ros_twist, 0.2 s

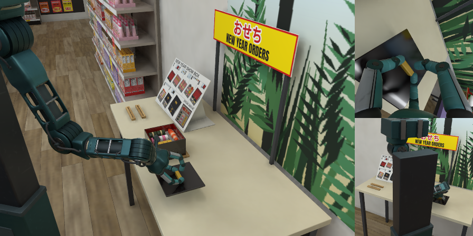R 197 -472 114, 43 -62 -65, -52 -76 38, 31, tips 0 -32 152, 8 4 144, -27 16 152. Base. Camera -608 -672 810, 84 22 -49, 24 -97 -2

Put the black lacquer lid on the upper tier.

twist: {linear: {x: 0.175, y: 0.089, z: 0.103}, angular: {x: 0.00, y: 0.00, z: 0.00}}
gripper: {position: 0.017}
thumb: {thumb_x: 0.000, thumb_y: 0.000, thumb_z: 0.000}
index: {index_x: 0.000, index_y: 0.000, index_z: 0.000}
middle: {middle_x: 0.000, middle_y: 0.000, middle_z: 0.000}
cmd_vel: {linear: {x: 0.000, y: 0.000}, angular: {z: 0.00}}
